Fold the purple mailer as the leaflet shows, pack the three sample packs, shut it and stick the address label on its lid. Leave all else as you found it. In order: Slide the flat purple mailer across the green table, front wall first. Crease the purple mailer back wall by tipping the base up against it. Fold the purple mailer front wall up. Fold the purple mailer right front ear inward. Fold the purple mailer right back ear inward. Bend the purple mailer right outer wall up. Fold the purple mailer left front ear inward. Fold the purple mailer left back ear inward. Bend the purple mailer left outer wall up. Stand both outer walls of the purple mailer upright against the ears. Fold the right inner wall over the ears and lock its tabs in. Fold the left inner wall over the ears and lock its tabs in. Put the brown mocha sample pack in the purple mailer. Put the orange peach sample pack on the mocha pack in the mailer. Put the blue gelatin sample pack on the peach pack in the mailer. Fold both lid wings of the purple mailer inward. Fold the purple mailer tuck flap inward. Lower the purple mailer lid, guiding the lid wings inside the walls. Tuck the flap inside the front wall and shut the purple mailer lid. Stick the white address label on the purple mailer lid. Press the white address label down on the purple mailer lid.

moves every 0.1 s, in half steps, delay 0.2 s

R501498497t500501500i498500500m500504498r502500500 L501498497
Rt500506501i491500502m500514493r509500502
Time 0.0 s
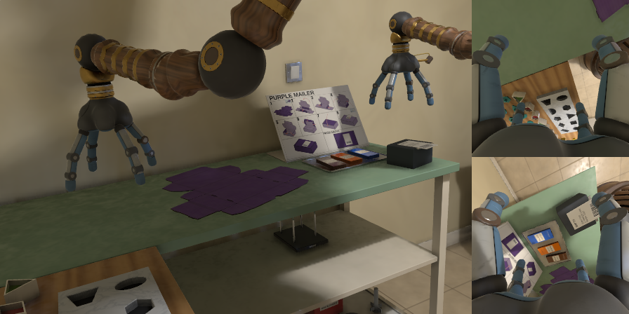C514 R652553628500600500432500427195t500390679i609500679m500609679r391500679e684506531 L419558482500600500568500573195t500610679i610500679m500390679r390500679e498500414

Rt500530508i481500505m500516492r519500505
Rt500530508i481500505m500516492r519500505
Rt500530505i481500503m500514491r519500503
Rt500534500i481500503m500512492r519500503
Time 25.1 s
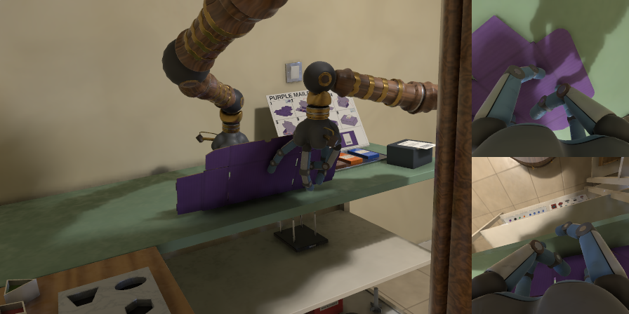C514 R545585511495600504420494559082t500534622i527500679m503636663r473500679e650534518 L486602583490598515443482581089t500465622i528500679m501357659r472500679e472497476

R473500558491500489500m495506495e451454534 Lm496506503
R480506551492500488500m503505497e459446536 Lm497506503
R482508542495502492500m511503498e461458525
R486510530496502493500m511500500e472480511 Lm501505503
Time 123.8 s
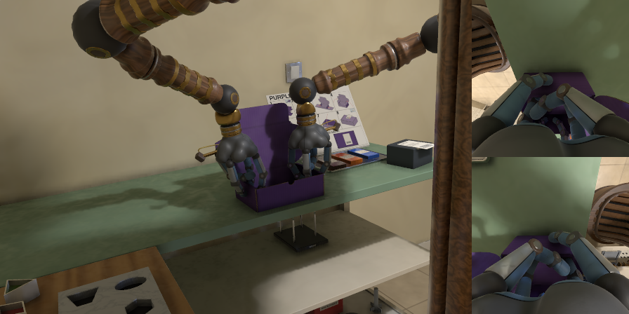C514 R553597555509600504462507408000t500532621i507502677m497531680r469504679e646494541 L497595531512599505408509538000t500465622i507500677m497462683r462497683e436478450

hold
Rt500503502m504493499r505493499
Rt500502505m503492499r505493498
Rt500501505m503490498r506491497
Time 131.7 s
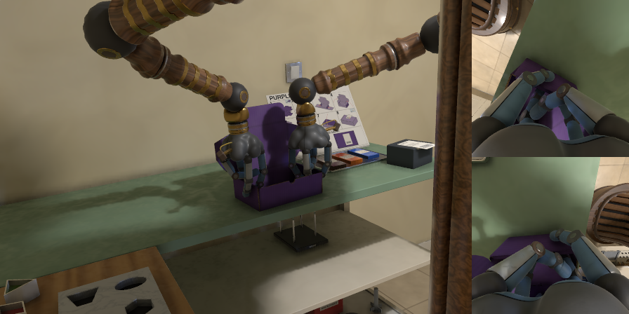C514 R554598554509600503462507408000t500534619i510499678m497524678r469499681e645494541 L499595532506600503403506475000t500465622i510509679m501477682r467485682e440479455

Rt500495502i493502497m513514503 Li485488491
Rt500499502i497506498m513513503
hold
Rt500510503i507505501m499495498
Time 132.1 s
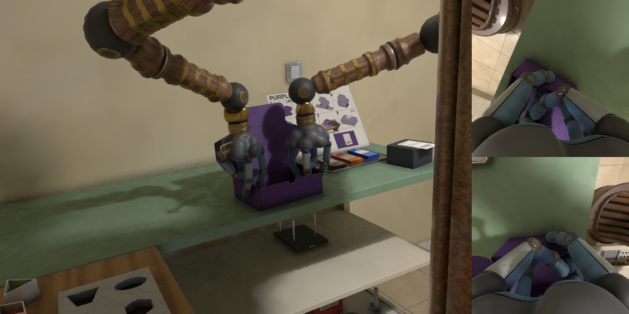C514 R554597555510599503462507408000t500528619i504497677m500529680r470501681e645494541 L499595532506600503404506474000t500466622i509509678m501477682r467485682e440479455

Rt500511500i508506501m498491496
Rt500511500i508507501m497488494
Rt500504497i505507501
Rt500497501i500504501m502496498 Li498487499m500510496
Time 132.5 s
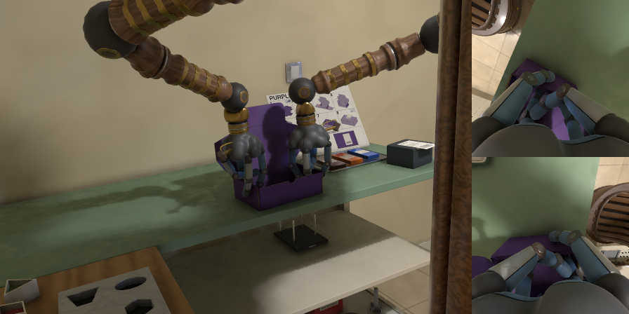C514 R554598555510599503462507408000t500537621i509500677m499527679r469500681e645494541 L499595532506600503404506474000t500465622i509509678m500477682r467485682e439479455

Rt500494502i492501498m506500500 Li496487497m499514493
Li494487496
Li492488495r507518499
Li489488494
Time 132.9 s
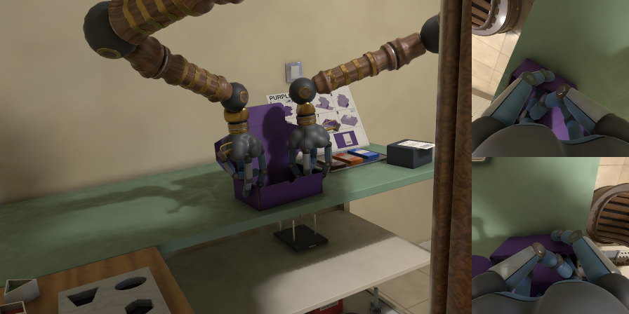C514 R554598554509600503462507408000t500537621i512503679m497523677r469499681e646494541 L499595532506600503403506475000t500466622i510509678m501477682r467485682e440479455

Rt500499500i494497497m504506503 Li486488492
Ri491495495m507509504
Ri488494494m510513505
Rt500497500i488496494m513514505
Rt500495503i491500495m513513503
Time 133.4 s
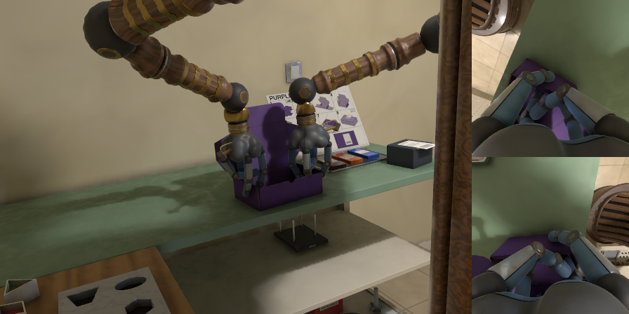C514 R554597554509600503462507408000t500535620i507498677m497526679r469499681e645494541 L499595532506600503404506474000t500465622i510509678m501477682r467485682e440479455

Rt500493505i496506498m513510501 L493508497497496502500
hold
Rt500502503i507506503m499496498
Rt500505502i510509504m497494497 Li497487499m499509496
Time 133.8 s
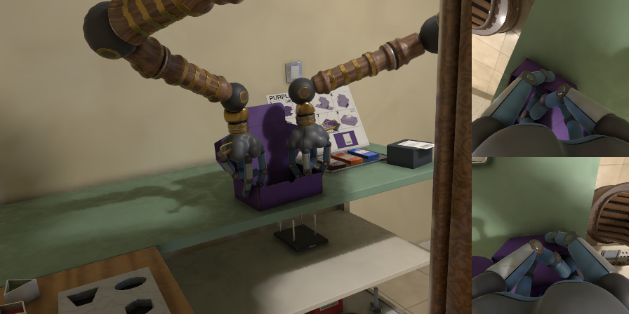C514 R553598555510599503461507408000t500531619i503496675m501530680r470501681e645494541 L499595532506600503404506474000t500466622i510509678m501477682r467485682e439479455

Rt500507501i511513504m496493496 Li494487498m499514494
Rt500504501i509512502m499495496 Li492487497
Rt500500501i503508500m502498498 Li489487496
Rt500497500i495501497m506502500 Li487488494
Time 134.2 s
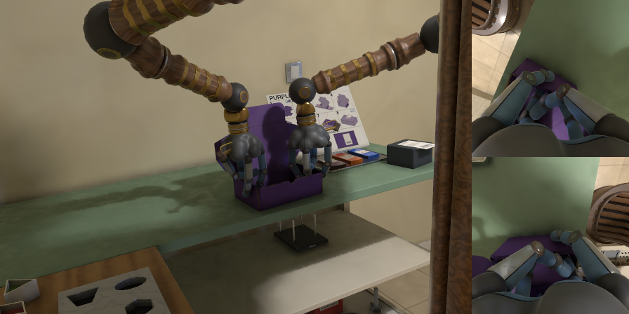C514 R554598554509600503462507408000t500537621i513504680m497524677r469500681e645494541 L499595532506600503404506474000t500465622i510509678m501477682r467485682e440479455

Li486488493
hold
Rt500498501m504505503
Rt500496500m507507504
Rt500495502m510508504
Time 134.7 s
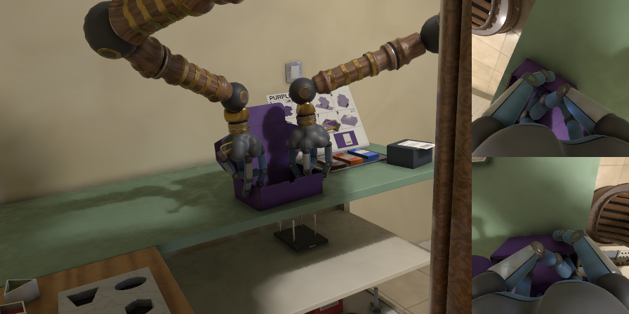C514 R554598554509600503462507408000t500535620i515506680m497524676r469499681e646494541 L499595532506600503404506474000t500466622i509509679m500477682r467485682e440479455

Rt500496500m513509504
Rt500498500m513509503
Rt500502500m513508501
hold
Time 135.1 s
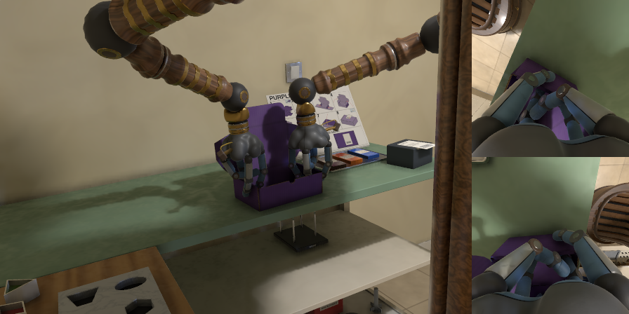C514 R554598555509600503462507408000t500531619i515505680m499528680r469500681e645494541 L499595532506600503404506474000t500465622i509509679m500477682r467485682e440479455

Rt500504502i494500498m498497497 L492508498499496498500
Rt500503500i494498498m497496497 L492506498501496494500
Rt500502498i494498498m496495496 L493506497503498491500
Rt500501500i495498498m499497497 L494504499505498490500
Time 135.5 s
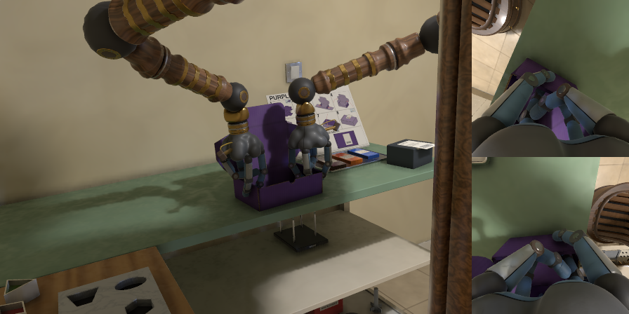C514 R554598555510599503461506408000t500534618i514505679m501529680r470501681e645494541 L499595532507600503404507474000t500465622i509509679m500477682r467485682e439479454

Rt500499504i496498499m503500500 L494502499506496487500
Rm507505503 L496502500507496486500
L497500499507498488500
L497498499505498492500
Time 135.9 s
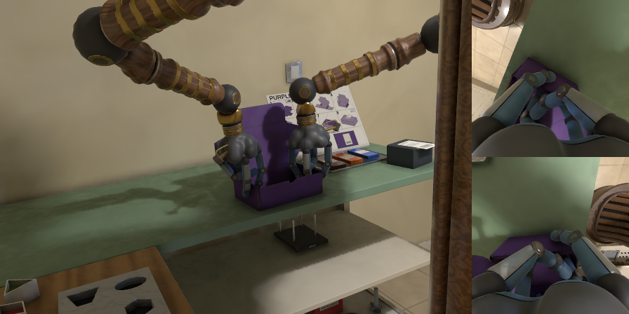C514 R554598554509600503463506407000t500535619i512502679m496523676r469499681e646494541 L499595532515599507405516474000t500465622i508510678m499478682r466486683e436482448

hold
Rt500498500i496499498m503504502 L498498501501496497500
Rt500496500i494497497m505506502
Rt500495503i494497498m507508503 Li500487499
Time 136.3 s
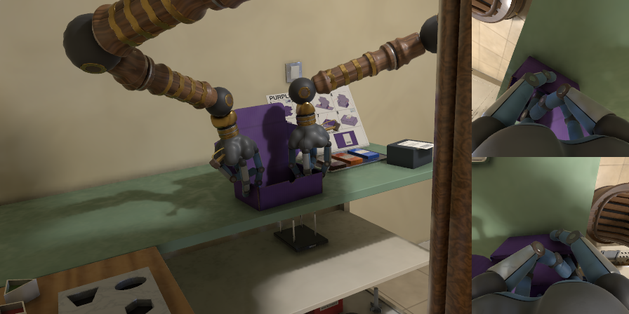C514 R554598555509600503462507408000t500535620i511501680m498525678r470499681e646494541 L499595532521597510406523475000t500465621i507510678m499479682r465487683e433485444

Rt500495502i495498498m508509502 Li502487500m501508497
Rt500497500i497499499m509510502 Li504487500m502513493
Rt500500499i497499499m509511502r502488499 Li501487499m502517491
Li498487498m501517491
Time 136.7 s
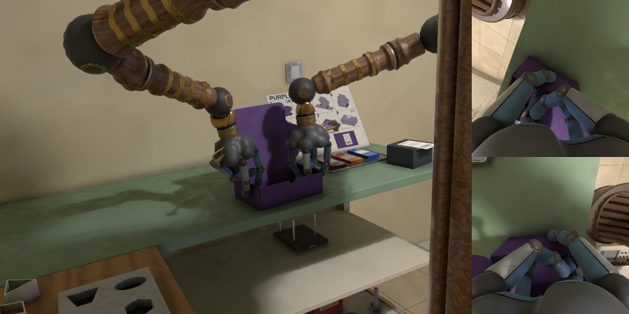C514 R554598555509600503462506408000t500531618i508497679m500526679r470499681e646494541 L500595532522597510406524475000t500466622i509511678m500479682r466487683e433485444

Rt500508506i496498499m497499500 Li494487498m499517491
Rt500505505i496498498m495497499r500486500 Li491487498m497517491
Ri495498498m494497499
Rt500498499i495498497r503489498
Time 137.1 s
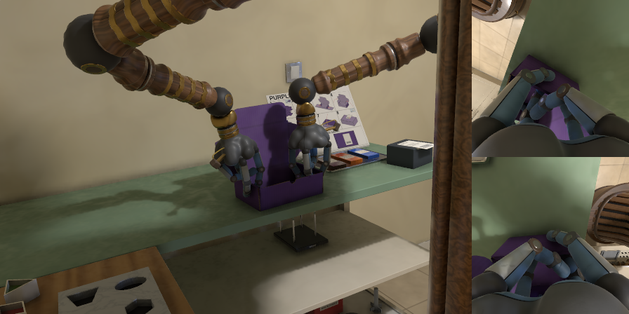C514 R554598555509600503462506408000t500533620i506496678m502528679r471500681e646494541 L500595533522597510406524475000t500465621i511511677m502480681r468488683e433485444

Rt500494503i497499498m501502500
Rt500492506i498500499m506506501r505491497
hold
Rt500502501m508507503
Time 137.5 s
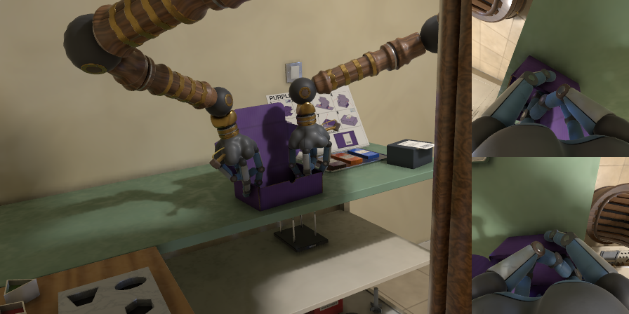C514 R554598554509600503463507407000t500534620i503492677m495524678r468497682e646494541 L500595532522597510406524475000t500466622i509511678m499480681r466488683e433485444

Rt500505499m511510504
Rt500507497m513513505 Li498487499m500492500
Rt500503500m513512504r503490498 Li497487498
Rt500499502m511510502r501489499 Li495487497m500492500
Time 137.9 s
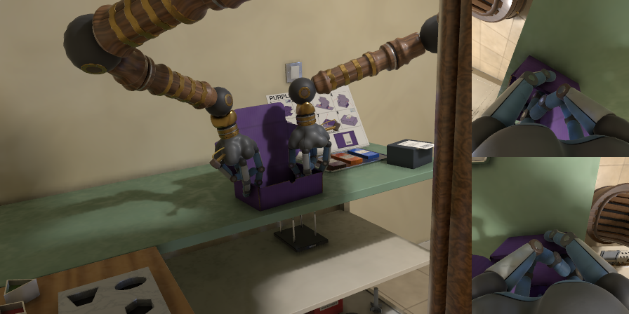C514 R553598555509600503462507408000t500534621i503492677m499526679r470498681e645494541 L500595532522597510406524475000t500466621i509511678m499480681r466488683e433485444

Rm508506500r499488500 Li493487496m500490501
Li490488495m500495501
Rt500495502m494495496 Li488488494m500499501
Rt500492506m491493496
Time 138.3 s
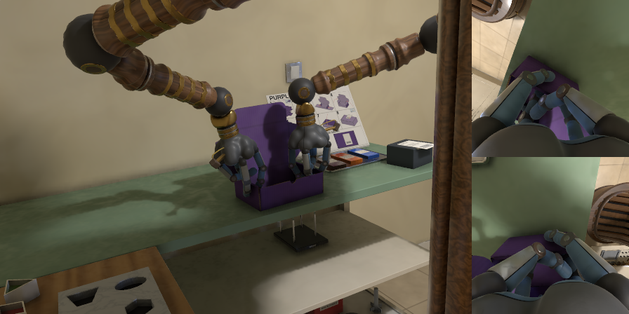C514 R553598555510599503461507408000t500536620i504492677m503530681r471499680e645494541 L500595532522597510406524476000t500466622i510509678m499471681r467486683e433485444

Rt500491508m490493496r501489499
Rt500493504m494498499r504491498
Rt500497502i498503499m502502502r507497497
Rt500502501m506504503r510499497
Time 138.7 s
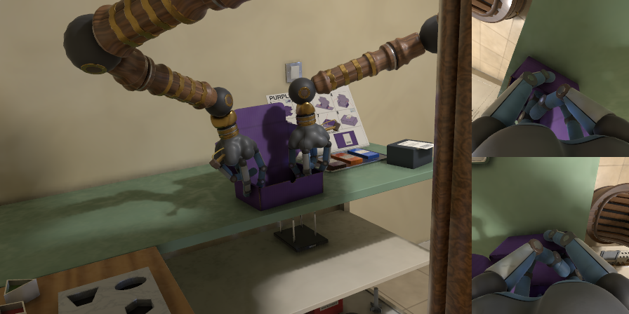C514 R554597554510599503462507408000t500531620i503490677m495523676r468495682e645494541 L500595532522597510406524476000t500465622i509509678m499470682r466486683e433485444

hold
Rt500510502m510506502
Rt500511500i499501499m513508502r508496497 L496498500501496502500
Rt500509498m513509502 L496498500499500503500
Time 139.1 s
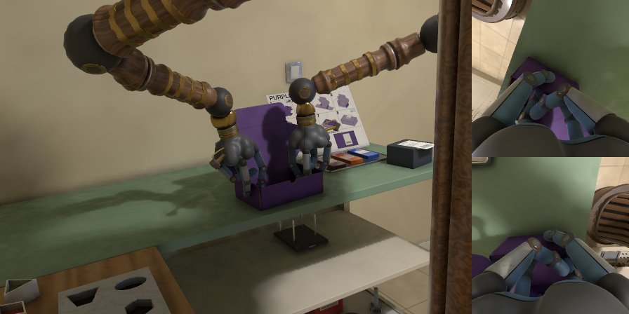C514 R554598555510599504462507408000t500531620i503492677m496525678r469497682e646494541 L500595532522597510406524476000t500465622i509509678m499470682r466486683e433485444

Rt500500499i497500499m511508502r505495498 L496498500499506506500e509488518
Rt500495501i497501498m507505501r503495499 L496498500499514510500
Rt500494503m502502501r502496500 L497498499497520514500
L497500499495524515500
